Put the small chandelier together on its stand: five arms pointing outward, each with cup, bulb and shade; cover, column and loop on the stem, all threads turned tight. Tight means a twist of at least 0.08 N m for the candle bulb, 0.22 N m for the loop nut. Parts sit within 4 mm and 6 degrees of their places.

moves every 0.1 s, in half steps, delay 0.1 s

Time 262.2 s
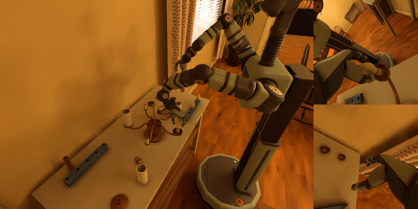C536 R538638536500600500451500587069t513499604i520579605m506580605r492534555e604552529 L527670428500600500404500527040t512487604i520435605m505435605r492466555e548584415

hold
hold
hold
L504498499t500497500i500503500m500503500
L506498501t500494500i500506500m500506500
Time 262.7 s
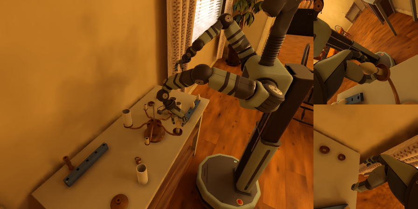C536 R538638536500600500451500587069t513499604i520579605m506580605r492534555e604552529 L527670429500600500404500527039t512487604i520435605m505435605r492466555e548584415

Lt500491500
Lt500495500i500505500m500505500
Lt500501500i500505500m500505500
L504500499500508500500t501496499i500502499m500502499
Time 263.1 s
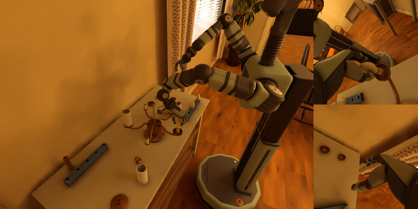C536 R538638536500600500451500587069t513499604i520579605m506580605r492534555e604552529 L527670429500600500404500527028t512482605i520441606m505441605r492466555e548584415

L504500499501546502500t501487497i499505498m500504498r500500498
L503500500501588502500t502480495i499508498m500506497
L503498500500610500500t501480494i499509498m500507497r500500498
L504498499499614498500i499511498m500508498r500500498
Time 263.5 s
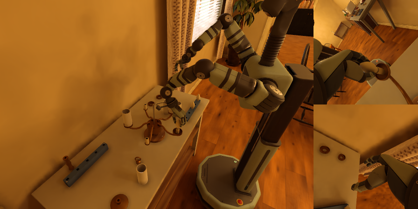C536 R538638536500600500451500587069t513499604i520579605m506580605r492534555e604552529 L527670429500600500424500565025t513479604i520441605m505443605r492466553e552581422

L503498498498614501500m499509497r500500498
L502500496500614500500t501482495i498512497r500500498
L502500496500612500500r500500498e534456512
L500500497500612500500
